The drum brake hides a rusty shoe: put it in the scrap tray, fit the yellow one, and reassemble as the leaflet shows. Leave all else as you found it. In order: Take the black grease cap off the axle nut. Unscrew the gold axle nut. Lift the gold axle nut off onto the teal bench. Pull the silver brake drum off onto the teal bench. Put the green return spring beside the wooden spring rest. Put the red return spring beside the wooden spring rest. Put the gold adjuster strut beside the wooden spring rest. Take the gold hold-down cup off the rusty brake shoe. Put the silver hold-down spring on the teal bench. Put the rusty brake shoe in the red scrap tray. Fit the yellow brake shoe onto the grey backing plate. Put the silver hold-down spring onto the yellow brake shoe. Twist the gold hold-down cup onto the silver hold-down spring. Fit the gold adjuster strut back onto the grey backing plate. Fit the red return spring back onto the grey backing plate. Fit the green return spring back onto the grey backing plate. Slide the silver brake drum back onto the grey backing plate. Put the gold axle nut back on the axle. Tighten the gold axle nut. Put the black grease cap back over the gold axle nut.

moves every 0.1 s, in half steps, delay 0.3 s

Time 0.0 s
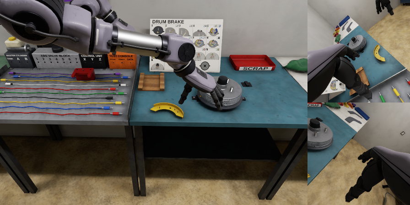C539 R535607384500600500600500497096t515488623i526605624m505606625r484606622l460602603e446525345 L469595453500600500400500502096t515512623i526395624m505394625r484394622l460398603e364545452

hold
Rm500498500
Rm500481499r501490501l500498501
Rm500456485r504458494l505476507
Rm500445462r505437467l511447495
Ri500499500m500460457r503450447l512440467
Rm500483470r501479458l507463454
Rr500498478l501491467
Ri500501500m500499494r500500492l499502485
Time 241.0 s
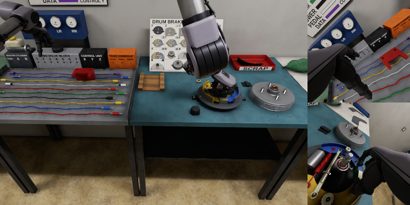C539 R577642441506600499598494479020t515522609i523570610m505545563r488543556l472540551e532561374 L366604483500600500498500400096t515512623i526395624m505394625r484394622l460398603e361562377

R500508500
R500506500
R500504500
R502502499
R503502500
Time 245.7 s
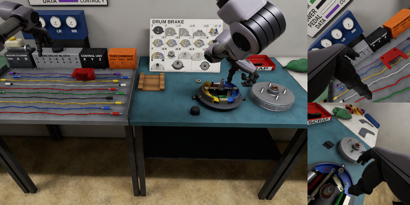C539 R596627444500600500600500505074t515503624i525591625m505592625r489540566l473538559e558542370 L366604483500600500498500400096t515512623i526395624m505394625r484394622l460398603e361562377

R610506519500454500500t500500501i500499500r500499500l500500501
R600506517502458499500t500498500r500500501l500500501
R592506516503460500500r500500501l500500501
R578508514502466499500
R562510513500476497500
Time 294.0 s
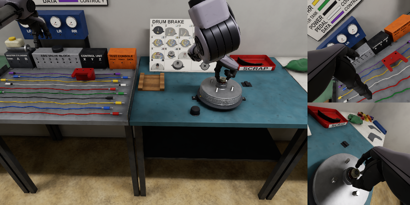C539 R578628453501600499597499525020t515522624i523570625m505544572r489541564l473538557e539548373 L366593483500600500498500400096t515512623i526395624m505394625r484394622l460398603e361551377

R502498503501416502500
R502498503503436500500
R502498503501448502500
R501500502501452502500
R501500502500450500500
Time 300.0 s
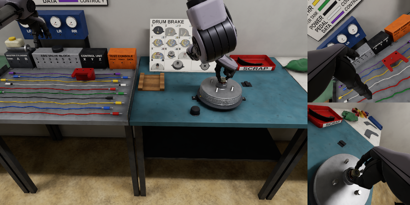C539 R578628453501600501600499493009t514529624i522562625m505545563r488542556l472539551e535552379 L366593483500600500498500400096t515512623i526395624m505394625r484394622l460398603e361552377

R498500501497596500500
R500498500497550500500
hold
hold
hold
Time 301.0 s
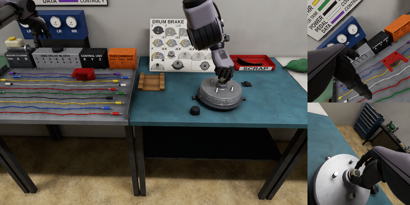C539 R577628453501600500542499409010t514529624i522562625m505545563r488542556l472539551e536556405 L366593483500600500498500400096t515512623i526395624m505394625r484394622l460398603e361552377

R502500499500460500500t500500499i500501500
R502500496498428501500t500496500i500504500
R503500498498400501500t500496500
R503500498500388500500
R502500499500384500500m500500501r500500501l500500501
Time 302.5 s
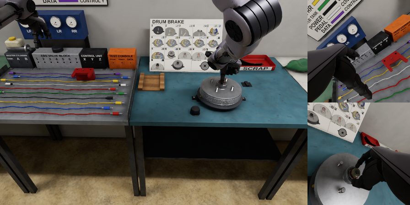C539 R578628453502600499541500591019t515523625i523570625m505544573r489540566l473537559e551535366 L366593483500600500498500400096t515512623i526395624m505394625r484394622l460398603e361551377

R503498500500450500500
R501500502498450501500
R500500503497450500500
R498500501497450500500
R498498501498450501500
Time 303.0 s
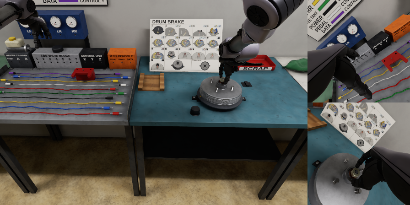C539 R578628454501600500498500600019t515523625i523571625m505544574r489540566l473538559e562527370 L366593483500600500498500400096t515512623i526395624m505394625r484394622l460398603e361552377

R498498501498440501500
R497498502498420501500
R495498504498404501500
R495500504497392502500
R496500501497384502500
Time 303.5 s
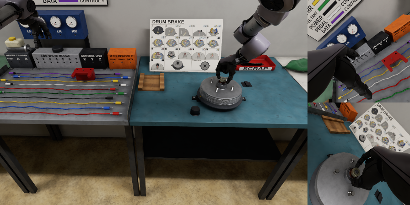C539 R578629454502600500446501584019t515523625i523571625m505544574r489540566l473538559e572521382 L366593483500600500498500400096t515512623i526395624m505394625r484394622l460398603e361552377

R496500498496384501500
R498500497496382498500
R496502498496384498500
R496502498494384499500
R498500497494384499500
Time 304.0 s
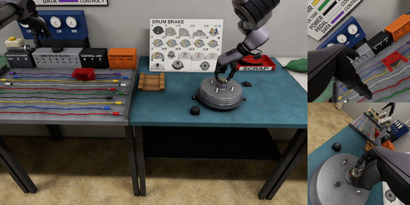C539 R577628455501600502400501499019t515523625i523571625m505544574r489540566l473538559e566534400 L366593483500600500498500400096t515512623i526395624m505394625r484394622l460398603e361552377

R498498497496392498500
R498498497495434496500
hold
R503500500498496497500
hold
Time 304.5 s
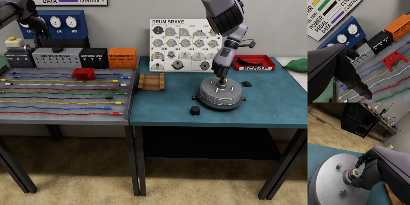C539 R576628454499600501446501416019t515523625i523571625m505544574r489540566l473538559e552547414 L366593483500600500498500400096t515512623i526395624m505394625r484394622l460398603e361552377

hold
R499500498500496500500t500503500i500499501
R499500498500490503500t501506500i500496501
Rt500506500
Rt500505500i499493500
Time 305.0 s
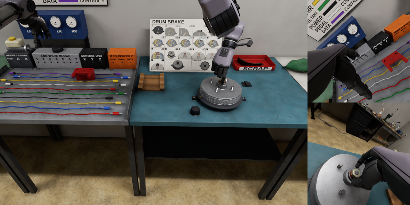C539 R577628454501600500450500414019t515523625i523571625m505544574r489540566l473538559e549548415 L366593483500600500498500400096t515512623i526395624m505394625r484394622l460398603e361552377

Rt500500499i499493499
Ri499492499
Rt500502499i500498499
Rt502522494i499482493m500500499r500500499l500500499
R500498503t504539484i497467482m500500497r500500497l500500497
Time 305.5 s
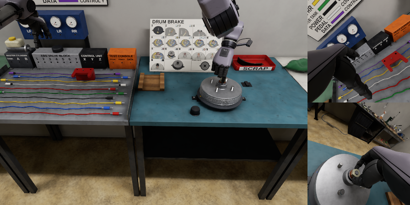C539 R576628454500600500453500411011t515527625i522563626m505544574r489540566l473538559e549549415 L366593483500600500498500400096t515512623i526395624m505394625r484394622l460398603e361552377

Rt507548474i496457471
Rm500500497r500500497l500500498
Rm500500497r500500497l500500498
Rt513545475m500500497l500500498
Rt514544475m500500497r500500497l500500498
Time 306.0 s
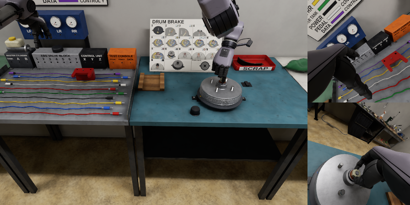C539 R577628454500600500453500412006t510531623i522561625m505544571r489540563l473538556e549549415 L366594483500600500498500400096t515512623i526395624m505394625r484394622l460398603e361552377

hold
R496500501500524500500t515544475i497457470m500500497r500501497l500501498
R497500502502568499500
R497500502503598500500m500500497r500501498l500501498
R498500504501610502500
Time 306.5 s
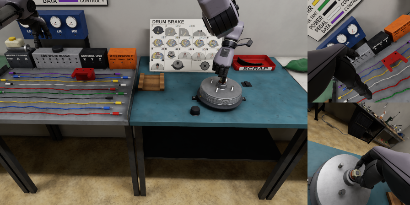C539 R577628454500600499452500412005t509532623i522561625m505544567r489540559l473538554e549549415 L366593483500600500498500400096t515512623i526395624m505394625r484394622l460398603e361552377

R498498504501610502500
R500498503501614502500t516544475m500501499r500502499l500501499
R502498503504614502500
R502498503503610500500
R503498500503614500500
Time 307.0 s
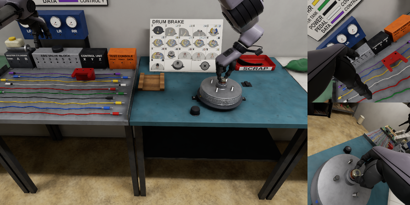C539 R577629454501600499401501485005t509532623i522561625m505544564r488542556l473539552e561540408 L366594483500600500498500400096t515512623i526395624m505394625r484394622l460398603e361551377

R503500500503612500500
R502500499503600500500
R502500499503572500500
R502500499502558499500t512543475i497454469
R502500499502552499500
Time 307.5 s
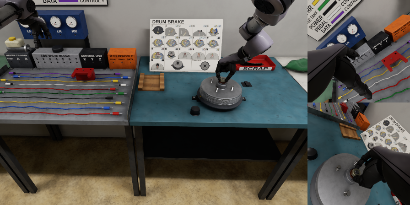C539 R578629454500600499436501577006t513532623i522563625m505545563r488543556l472540551e571525387 L366594482500600500498500400096t515512623i526395624m505394625r484394622l460398603e361551377

R500500500502548499500
R501498502500548500500
R500498500500550500500
R501498502502550499500
R501498502502550499500
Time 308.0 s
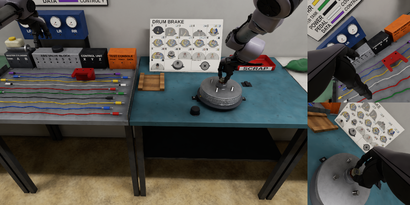C539 R578629454500600499482501598006t514533623i522564625m505545563r488543556l472540551e568523376 L366593483500600500498500400096t515512623i526395624m505394625r484394622l460398603e361552377

R500498500500552500500
R500498500500560500500
R501498502502564499500
R501498502500568497500
R500500500499584498500
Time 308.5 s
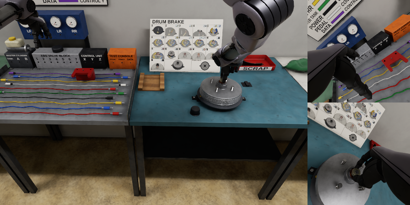C539 R578629453499600499529501596006t514533623i522564625m505545563r488543556l472540551e556532367 L366593483500600500498500400096t515512623i526395624m505394625r484394622l460398603e361552377

R502498499500598500500
R502498499500580500500
R500498500499556498500
R503498500499542498500
R503498500497540500500
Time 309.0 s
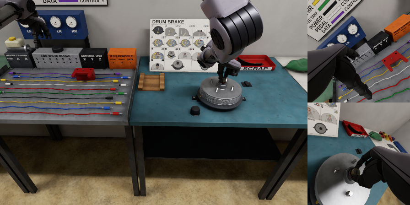C539 R577629453499600501586500552006t514533623i522564625m505545563r488543556l472540551e545541368 L366593483500600500498500400096t515512623i526395624m505394625r484394622l460398603e361552377

R502498499498538501500
R502498499498538501500
R502498499497538500500
R502498499499538498500
R503498498500538500500t514542475i497453468
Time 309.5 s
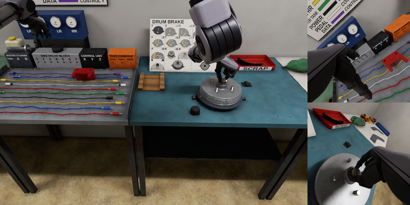C539 R577629453500600501598500520006t513533623i522564625m505545563r488543556l472540551e538548374 L366593483500600500498500400096t515512623i526395624m505394625r484394622l460398603e361552377

R502498496498538501500
R502498496497528500500
R502498496497520500500
R502498496498514501500
R502498496500514500500t516542475i497453468
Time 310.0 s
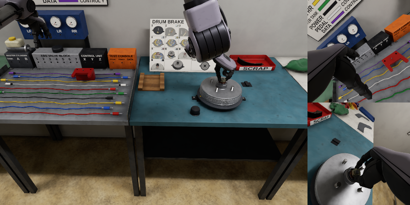C539 R577629453500600501599500483006t511533623i522563625m505545563r488543556l472540551e534553381 L366593483500600500498500400096t515512623i526395624m505394625r484394622l460398603e361552377

R502498496500514500500
R502498496498514501500
R502498496498514501500
R500498497498514501500
R500498497498514501500t517543475i497454469
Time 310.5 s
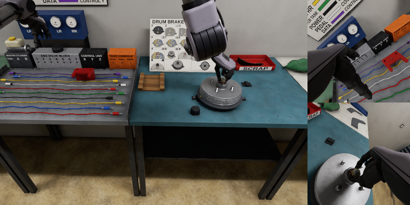C539 R577629453500600501596500471006t511533623i522563625m505545563r488543556l472540551e533554384 L366593483500600500498500400096t515512623i526395624m505394625r484394622l460398603e361552377

R502500499500500500500
hold
hold
hold
Rt518543474i498453469
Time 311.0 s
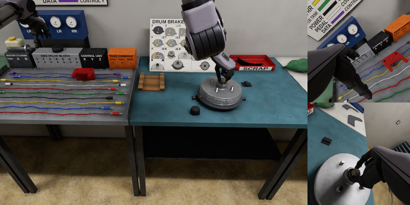C539 R577629453500600500594500467006t511533623i522563625m505545563r488543556l472540551e533555386 L366593483500600500498500400096t515512623i526395624m505394625r484394622l460398603e361552377

Rt518542476i498455471
R502498499500500500500t510522492i498476490
R503498498498496501500t499500500i500499500
R503498498498494501500i500501500
R502498499500492500500t500501499i500501500
R500500500500492500500t501501499i500501500
R500500500500492500500t501500500i500502500
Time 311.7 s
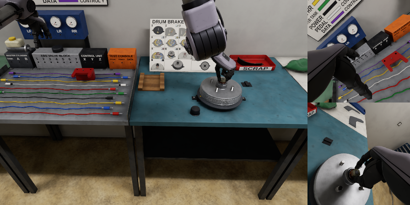C539 R577629453500600500595500469008t511531624i522563625m505545563r488543556l472540551e533554385 L366593483500600500498500400096t515512623i526395624m505394625r484394622l460398603e361552377

R500498500500492500500t502496500i501506500m500500501r500499501l500500501
R502494499500494500500t504491500i501508500m500499505r500498505l500499504
R502484499t504492500i501505500m500500506r500497506l500499504
R500472500501498502500t502496500m500500506r500498507l500499505
R500464500t501500501i500499500m500500506r500499505l500499504
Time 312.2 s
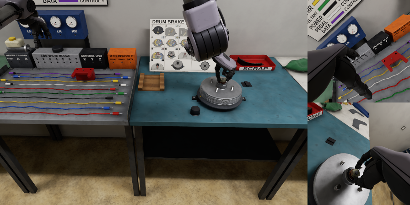C539 R577628453500600500597500476013t511528624i522567625m505545563r488543556l472540551e534554383 L366593483500600500498500400096t515512623i526395624m505394625r484394622l460398603e361552377

R501462502500500500500i500498500m500499505r500500504l500499504
R500472500
hold
hold
R500496500t500499500i500501500
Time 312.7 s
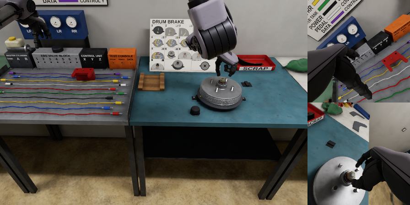C539 R578621453500600500597500478021t514522624i523571625m505544573r489540565l473538558e538551380 L366594483500600500498500400096t515512623i526395624m505394625r484394622l460398603e361552377

R500472500t500496500i500504500
R495454496t501492500i501508500
R472484476500498500500t501490500i501510500
R443530455500496500500t500493500
R426556443
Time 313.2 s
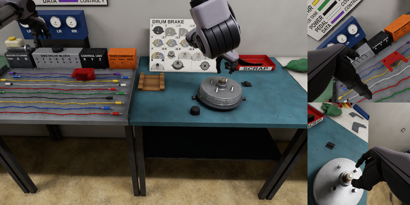C539 R577617453500600500597500478022t515521625i523572625m505543574r489540566l473538559e540550379 L366593483500600500498500400096t515512623i526395624m505394625r484394622l460398603e361552377

R426560443500496500500
R428560442
R428560442500496500500
R429556443500496500500
R436552448
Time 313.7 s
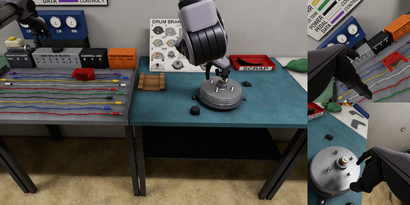C539 R564623442500600500598500480036t515512625i524582625m505543574r489540566l473538559e526551369 L366593483500600500498500400096t515512623i526395624m505394625r484394622l460398603e361552377

R449548459500498500500
R468536474
R485520486
R495506494
R500500500
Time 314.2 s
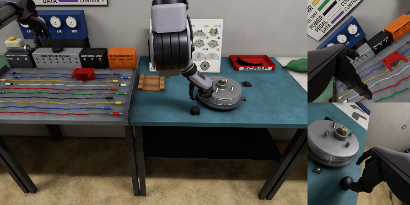C539 R547638428500600500599500483036t515512625i524582625m505543574r489540566l473538559e506551362 L366593482500600500498500400096t515512623i526395624m505394625r484394622l460398603e361552377

hold
R501504502
R498522504501498502500
R495544506
R495554506
